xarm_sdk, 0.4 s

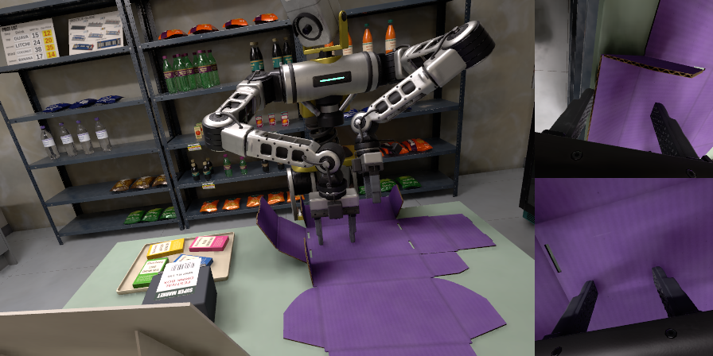R 441 -87 15, 1 0 -100, 10 100 0, 66. L 330 43 52, 40 -5 -92, 92 -7 40, 68. Base. Camera 1125 -211 457, -93 -3 -35, 2 99 -15
right.set_servo_cartesian([441.3, -86.6, 14.9, 180.0, 0.5, 174.4])
right.set_gripper_position(511)
left.set_servo_cartesian([329.9, 43.1, 52.3, 156.5, 0.9, 85.5])
left.set_gripper_position(524)
base.move(0.0, 0.0, 0.0)

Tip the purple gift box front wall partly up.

right.set_servo_cartesian([439.7, -86.9, 0.9, 180.1, 0.1, 174.7])
right.set_gripper_position(512)
left.set_servo_cartesian([374.5, 40.8, 81.1, 158.6, 7.6, 83.4])
left.set_gripper_position(512)
base.move(0.1, -0.3, 0.0)
